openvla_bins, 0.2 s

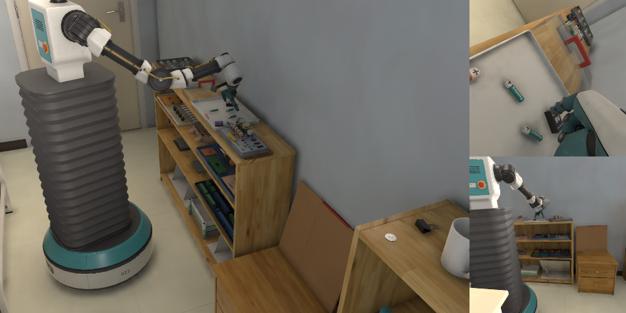R -18 -247 2024, 26 74 63, -50 -46 74, 71, tips 15 -12 123, 15 105 124, 6 44 74, -10 40 66, -22 39 59. Base. Camera 1723, 3 -86 -50

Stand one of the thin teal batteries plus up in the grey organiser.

128 129 127 123 144 142 142 128 137 129 128 113 126 128 128 128 128 128 128 128 128 128 128 128 128
